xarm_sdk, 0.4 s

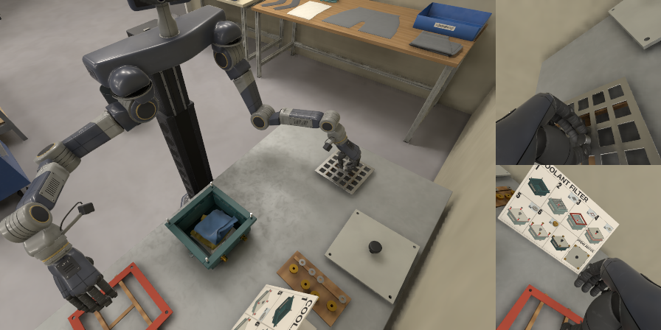R 430 -599 240, 9 0 -100, 100 1 9, 55, tips 15 12 124, 21 82 125, 4 82 125, -13 82 121, -28 84 109. L 639 318 34, 0 0 -100, -96 -26 0, 11, tips 15 -31 124, 21 -59 126, 4 -56 126, -13 -52 122, -28 -54 109. Base. Camera 850 -464 916, -47 44 -76, 73 68 -5
right.set_servo_cartesian([430.5, -599.0, 240.1, 175.0, 0.2, 90.3])
right.set_gripper_position(483)
right.move_thumb(14.9, 12.3, 124.4)
right.move_index(21.1, 81.8, 125.4)
right.move_middle(3.9, 81.8, 125.5)
right.move_ring(-12.6, 82.2, 121.4)
right.move_little(-27.5, 84.2, 109.1)
left.set_servo_cartesian([638.9, 317.9, 34.5, -179.8, -0.1, -74.7])
left.set_gripper_position(96)
left.move_thumb(15.2, -31.4, 124.4)
left.move_index(21.1, -59.0, 125.9)
left.move_middle(3.6, -55.5, 125.7)
left.move_ring(-12.7, -52.4, 121.6)
left.move_little(-28.0, -53.6, 109.1)
base.move(0.0, 0.0, 0.0)

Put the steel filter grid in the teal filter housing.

right.set_servo_cartesian([430.5, -599.2, 240.1, 174.9, 0.2, 90.3])
right.set_gripper_position(487)
right.move_thumb(15.1, 12.0, 124.4)
right.move_index(21.1, 82.0, 125.4)
right.move_middle(3.9, 82.0, 125.5)
right.move_ring(-12.6, 82.4, 121.4)
right.move_little(-27.5, 84.3, 109.1)
left.set_servo_cartesian([638.8, 317.5, 38.5, -179.8, -0.1, -74.7])
left.set_gripper_position(0)
left.move_thumb(17.1, -55.6, 115.1)
left.move_index(19.9, -43.9, 119.8)
left.move_middle(4.7, -48.4, 121.3)
left.move_ring(-12.6, -51.9, 121.5)
left.move_little(-27.8, -53.0, 109.1)
